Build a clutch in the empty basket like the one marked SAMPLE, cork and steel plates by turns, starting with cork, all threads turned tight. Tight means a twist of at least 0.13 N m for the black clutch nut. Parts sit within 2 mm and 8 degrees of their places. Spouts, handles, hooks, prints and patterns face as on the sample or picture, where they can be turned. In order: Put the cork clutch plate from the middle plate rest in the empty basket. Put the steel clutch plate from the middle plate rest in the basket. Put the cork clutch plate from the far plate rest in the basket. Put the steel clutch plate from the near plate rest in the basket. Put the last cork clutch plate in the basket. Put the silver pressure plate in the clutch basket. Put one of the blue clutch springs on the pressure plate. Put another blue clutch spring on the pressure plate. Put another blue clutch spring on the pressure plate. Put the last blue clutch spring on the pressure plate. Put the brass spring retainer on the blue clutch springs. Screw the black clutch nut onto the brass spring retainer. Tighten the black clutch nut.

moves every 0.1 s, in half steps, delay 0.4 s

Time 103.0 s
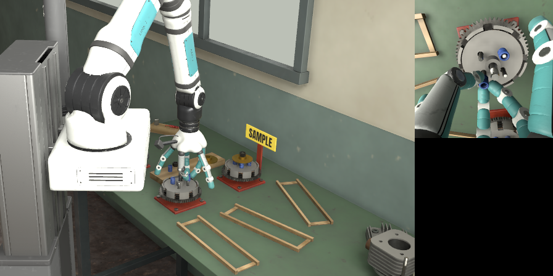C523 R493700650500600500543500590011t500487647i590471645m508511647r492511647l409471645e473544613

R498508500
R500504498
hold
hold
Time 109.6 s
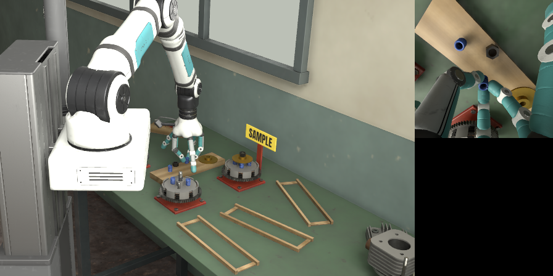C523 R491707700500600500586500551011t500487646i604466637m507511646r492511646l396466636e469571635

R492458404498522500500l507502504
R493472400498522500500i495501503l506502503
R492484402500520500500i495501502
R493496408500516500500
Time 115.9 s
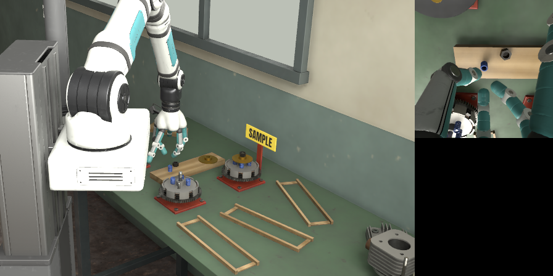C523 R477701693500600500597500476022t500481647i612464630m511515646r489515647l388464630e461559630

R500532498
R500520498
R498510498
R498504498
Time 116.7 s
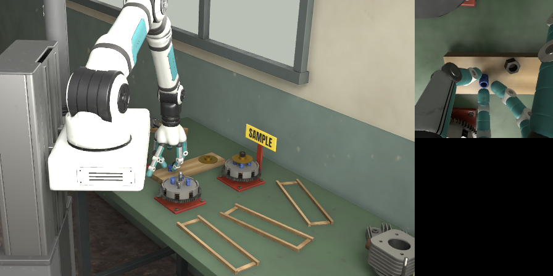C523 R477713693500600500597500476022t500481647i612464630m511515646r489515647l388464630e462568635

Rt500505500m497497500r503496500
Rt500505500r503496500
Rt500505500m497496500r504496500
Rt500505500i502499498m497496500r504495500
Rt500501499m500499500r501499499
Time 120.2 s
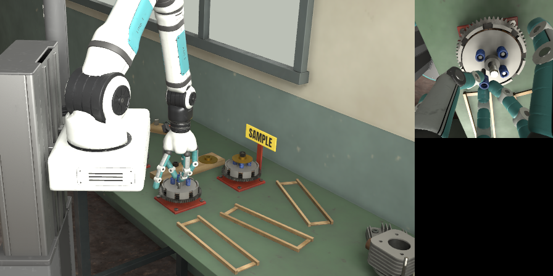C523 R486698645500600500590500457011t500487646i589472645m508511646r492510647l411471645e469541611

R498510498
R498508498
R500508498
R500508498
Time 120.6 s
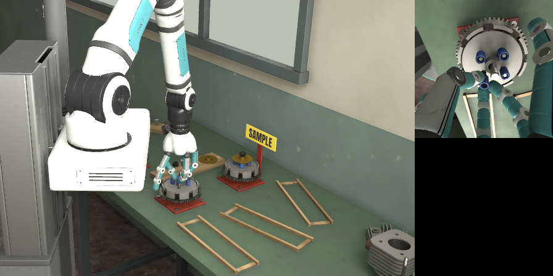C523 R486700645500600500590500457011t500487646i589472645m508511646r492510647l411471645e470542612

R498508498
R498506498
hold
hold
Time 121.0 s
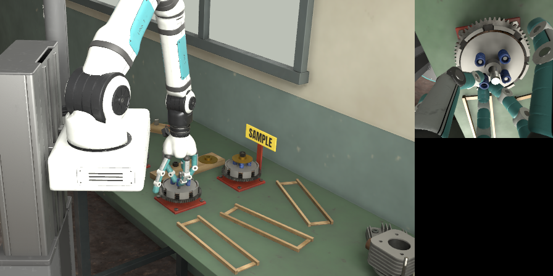C523 R486702645500600500590500457011t500487646i589472645m508511646r492510647l411471645e471544614

Rt500505498m497496498r503496497
Rt500502499m499499499r501498499
Rt500500499m500501500r500501500
Rt500499500r500501500
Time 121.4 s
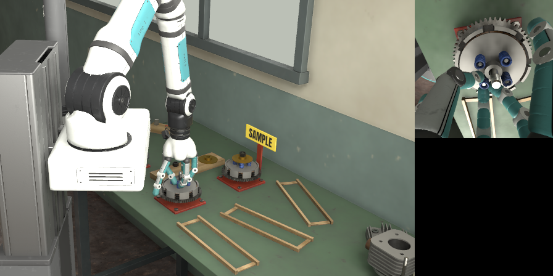C523 R486704645500600500590500457011t500487646i589472645m508511646r492510647l411471645e471545615

Rm500501500r500501500
Rt500499500m501501500r499501500
Rt500498500i502499499m502502500r498502500l498500499
Rt500496500m502503500r498503500
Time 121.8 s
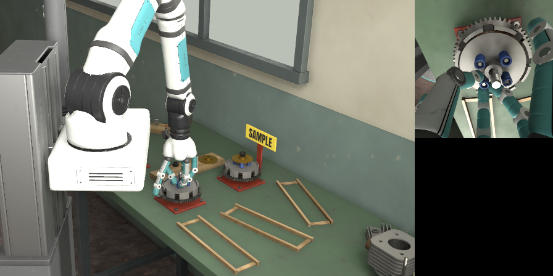C523 R486704645500600500590500457012t500486647i589472645m508512647r492511647l411471645e471545615

Ri510497495m502502500r498503500l490497494
Ri516495491m501501500l485495491
Ri515495490l485495490
R498488498i512496491l487496490
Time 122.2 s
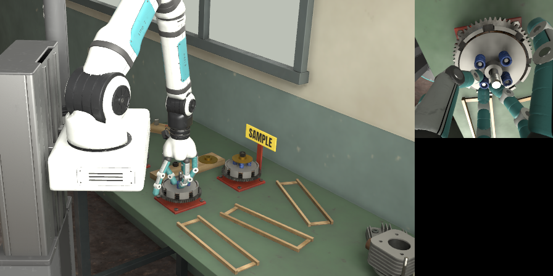C523 R486704645500600500590500457016t500485647i589471645m509513647r491512647l411471645e471545615

R498474498i509497493l491497493
R500452498i506498495r500500499l494498495
R500436498
R498440498
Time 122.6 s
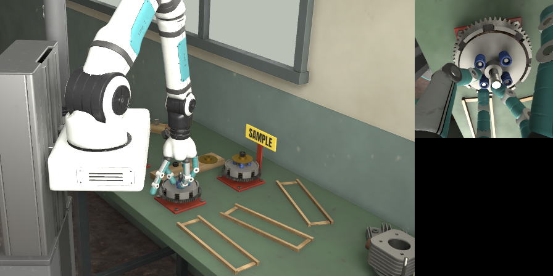C523 R486704645500600500590500457022t500481647i603467637m511515647r489515647l397467637e471545615

R498458498i501499499
R500478500
hold
hold
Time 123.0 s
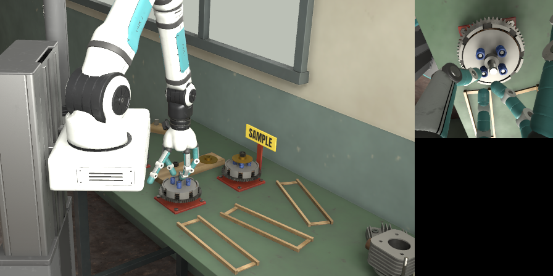C523 R486694645500600500590500457022t500481647i612464630m511515647r489515646l388464630e468538608

hold
hold
Rt500493503m504506503r496506503
Rt500472507m517523507r484523507
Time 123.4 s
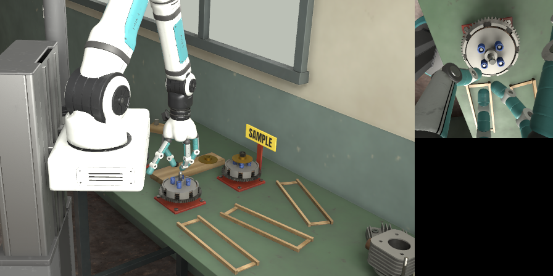C523 R486689645500600500590500457022t500481647i613463629m511515647r489515646l388464630e466535604

Rt500452505m530542505r470542505
Rt500444498m532544500r468545500
Rt500457493m527537493r473537493
Rt500474493
hold
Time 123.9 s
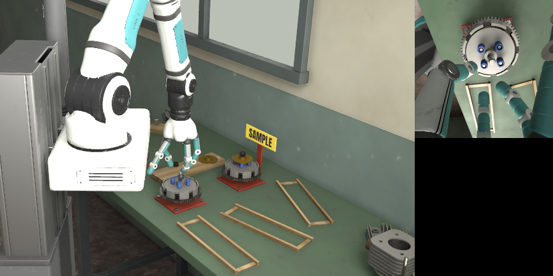C523 R486689645500600500590500457055t500463652i613463629m520528652r479528652l388464630e466535604

hold
hold
R501490504t500504501m500499500r501499500
R504480515t500511500m498497500r503496500
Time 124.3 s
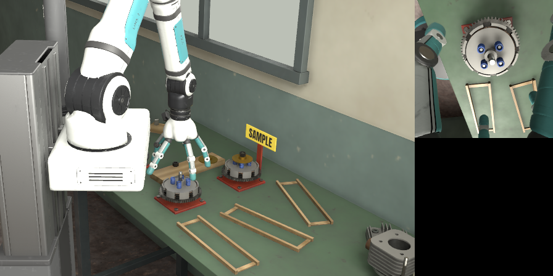C523 R486689645500600500590500457158t500411647i613463629m551571648r449571648l388464630e466535604

R511480540500496500500t500513500m496494500r505493500
R520484565500492500500t500511500m494492500r506492500
R528492584500490500500t500508500m494492500r506492500
R531496593500490500500t500506500m494492499r506492500
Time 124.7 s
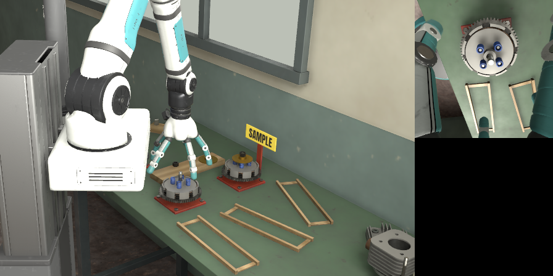C523 R486687646500600500590500457158t500411647i613463629m552572647r448572647l388464630e466534604

R530500595500490500500t500504500m494492500r506492500
R528504594502488500500t500504500m494492500r506491500
R528508594502488500500t500505500m494491500r507491500
R531512593502488498500t500507500m494491500r507491500
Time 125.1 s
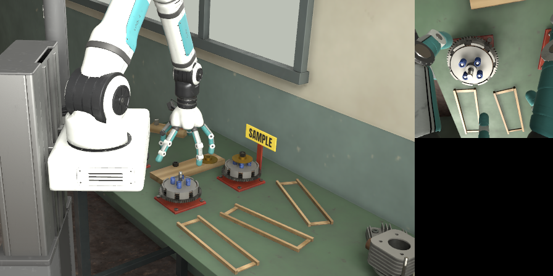C523 R491685662500600499593500462136t500426647i613463629m545562647r455562647l388464630e466537608

R531516593502488498500t500508500m494491500r507491500
R529520592502488500500t500508500m493491500r507490500
R527526590502488500500t500508500m493491500r507490500
R527532586502488498500t500508500m493491500r507490499
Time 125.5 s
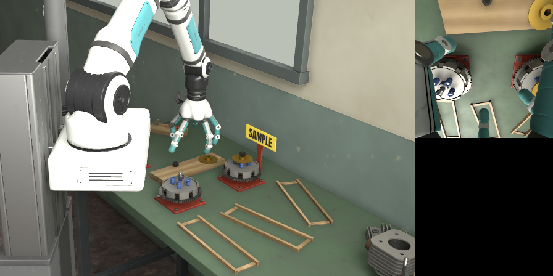C523 R498686683500600499596500470115t500432647i613463629m538552647r463551647l388464630e470547618

R524540578502490498500t500508500m493491496r507491494
R520544567502492500500t500508500m493490492r507491490
R514544546502494500500t500509500m493491490r506491488
R509540527502496498500t500510497m494492490r506491492
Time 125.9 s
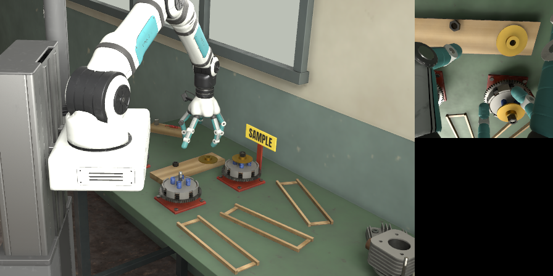C523 R504692704500600499598500480090t500442647i613463629m530541647r471540647l388464630e473563629

R504528513502496498500t500511493m494492493r503495496
R501516504t500511489m498497496r502497498
R500506500t500511489m498498499r502497499
R498500500t500510493m498497500
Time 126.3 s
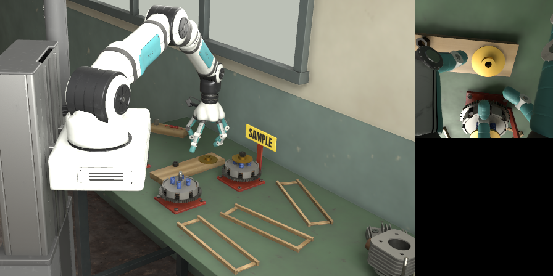C523 R509702717499600499599500485062t500453647i613463629m521529638r480528635l388464630e476583636

Rt500505499m499498499r501499499
Rt500499502i498501502m498496498r502497498l503501503
Rt500497500i500501500m499499500r501499500l499500499
Rt500501498
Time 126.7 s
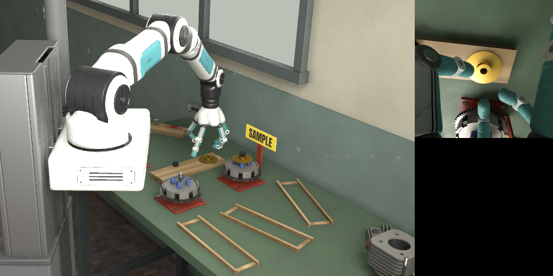C523 R509706718500600500599500487044t500468635i613463629m517524633r483523633l388464630e476589638

Rt500504498i501500499
R497496496t500505498m500499500l499499499
Rt500506497i496501504m498497498r501498498l501500500
Rt500502500i500499500m501500500r499500500l497499497
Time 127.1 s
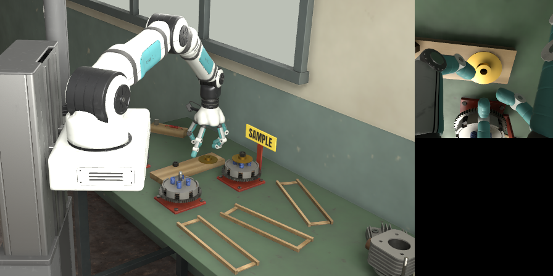C523 R509706718500600500599500486040t500469634i612464630m515521632r485521632l388464631e476589638

Rt500500501m501501501r500500501l498499498
Rm501501501
R500504498i501500499m500501500
R500514498
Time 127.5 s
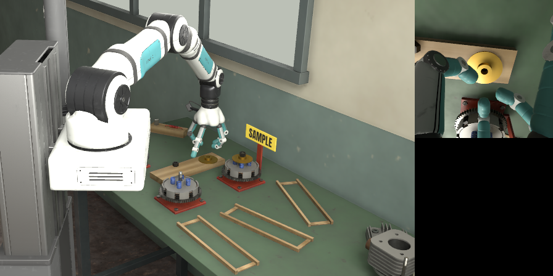C523 R509706718500600500599500486034t500475631i611464631m514520632r485520632l390464632e476588638

R500528498
R498540498i502500498
R498542498
R498536498
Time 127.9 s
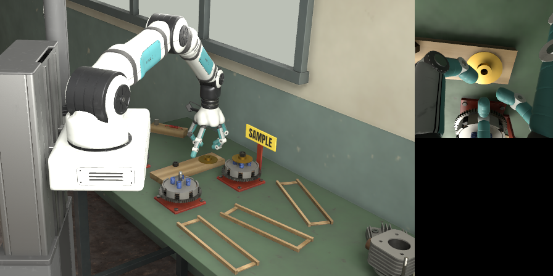C523 R509707718500600500599500486036t500474633i612463630m515521633r485521633l387463629e476589638

R498526498i503499497
R498514498
R498506498
hold
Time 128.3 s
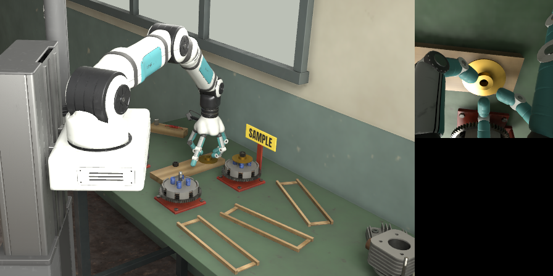C523 R509715718500600500599500486036t500474633i611464631m515521632r485521633l387463629e476596639

Ri502499498
hold
Rr499501500
Rt500503500m498497500r502497500
Rt500505500m497496500r503496500
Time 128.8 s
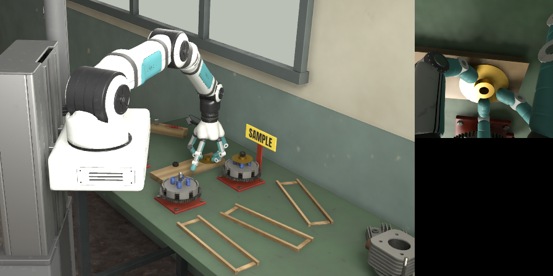C523 R509718718500600500599500486036t500474633i612464630m515521632r485521633l387463629e476599639

Ri499500500
Rt500504500m497496500r503496500
Rt500504500m497496500r503496500
Rt500499500m499498500r503496500
Rt500501499i503499497m499499499r501499499
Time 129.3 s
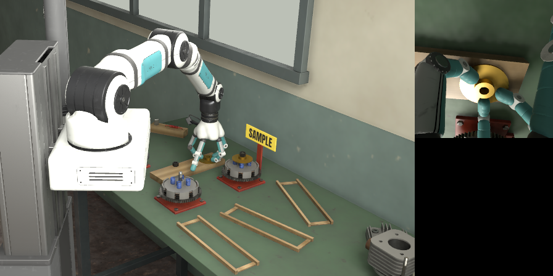C523 R509719718500600500599500486031t500477633i613463629m514519633r486519633l387463629e476599639

Rt500503498i501500500m499498498r501499498l503501503
R498492498i498501502l506502505
R500480498t500504498i496501503m498498499r501498499l506502505
R497456492i496501503l506502505
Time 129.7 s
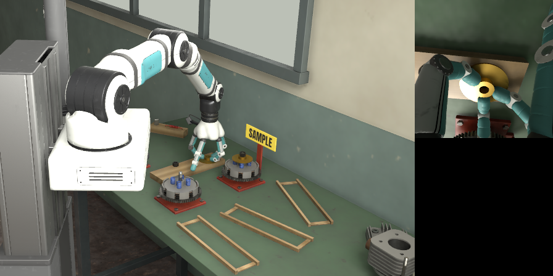C523 R509718718500600500599500486024t500479633i609465633m512516633r489515633l387463629e476599639

R493432479i496501503m498498498r502497498l506502505
R485420460i495502503m498497498l506502505
R478426437
R472438418i495502503l500501500
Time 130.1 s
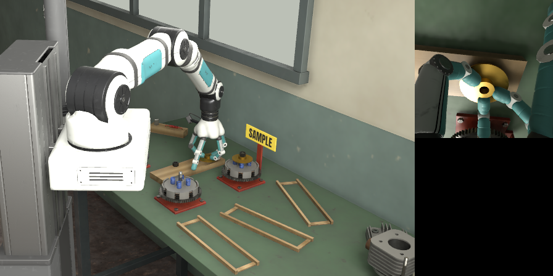C523 R509716718500600500599500486024t500480632i606465635m512516633r488516633l393465634e476598639

R469450409i495502503l498500499
R468462405
R466470403
R464476401
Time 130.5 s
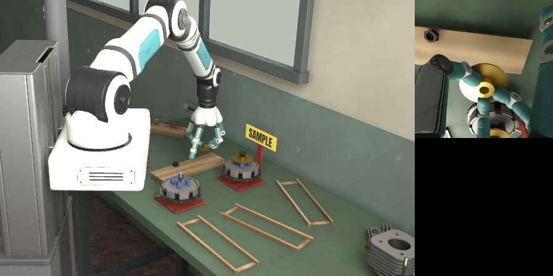C523 R506701708500600501599500486024t500480632i600467639m512516633r489516633l399467639e475577635

R464482399
R466486399
R466490399
R468496403
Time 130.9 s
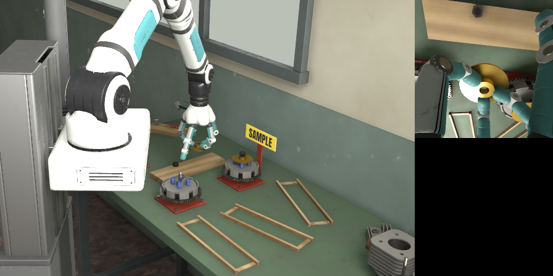C523 R499693687500600501599500486024t500480632i596469641m512516633r489516633l397467638e472556625

R471504412
R475510428
R482518449
R490522470
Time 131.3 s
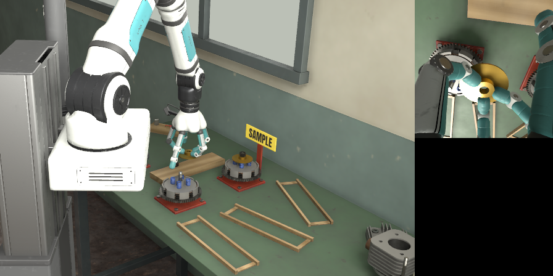C523 R491691665500600501599500487024t500480632i596469641m512516633r489516633l397467638e469544615

R496522487
R499514496
hold
hold
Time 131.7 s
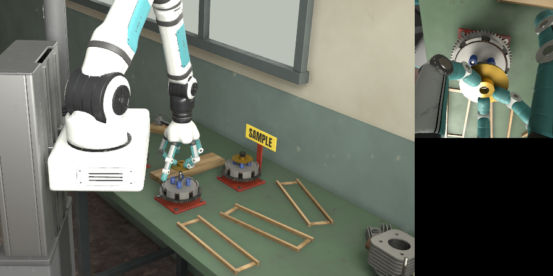C523 R487694652500600500599500486024t500480632i596469641m512516633r489516633l397467638e468539610

hold
hold
R500500498
R500504498
R500508498
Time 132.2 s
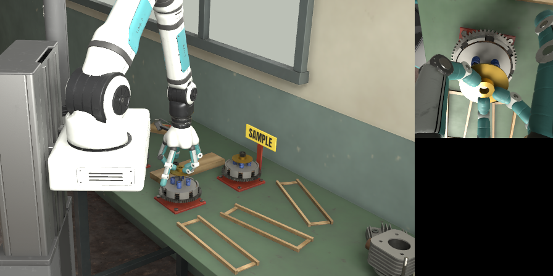C523 R487697651500600500599500486024t500480632i596469641m512516633r489516633l397467638e469541612

R498508500
R498508500
R500506498
R500506498
R498508498
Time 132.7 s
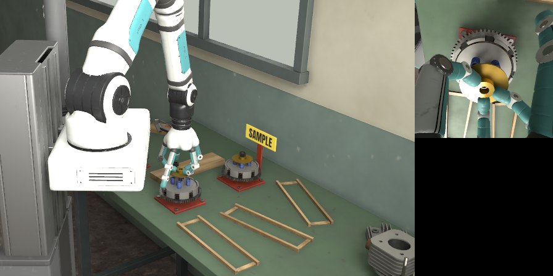C523 R487699651500600500599500486024t500480632i596469641m512516633r489516633l397467638e469542613

R498508498
R500506498
R500506498
R498506498
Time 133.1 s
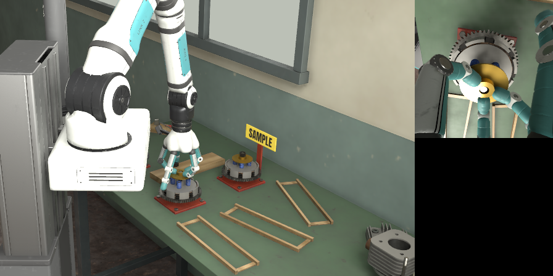C523 R487701651500600500599500486024t500480632i596469641m512516633r489516633l397467638e470544614

R498504498
hold
hold
hold
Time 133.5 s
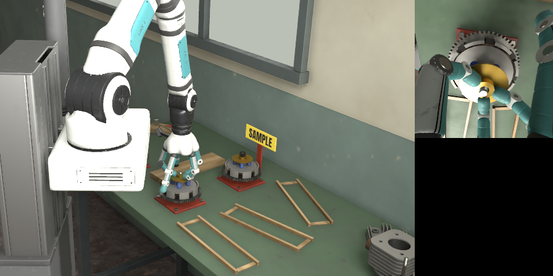C523 R487703651500600500599500486024t500480632i596469641m512516633r489516633l397467638e470545616

Rt500502499m499498499r501499499
Rt500501500m500499500r500499500
Rt500499500m500501500r500501500
Rm501501500r499501500
Rt500499499
Rt500499499m501501499r499501499
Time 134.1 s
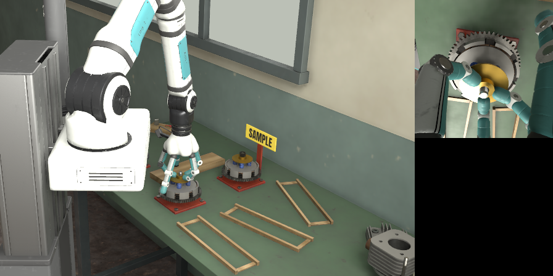C523 R487703651500600500599500486024t500480633i596469641m512516633r488516633l397467638e470546616

Rt500496500m502503500r498503500
Rt500497500i501500499r498503500
Ri509497494m501502500l495498496
Ri511496493l494498494
R498492498i510496493l494498495
R498480498i508497493
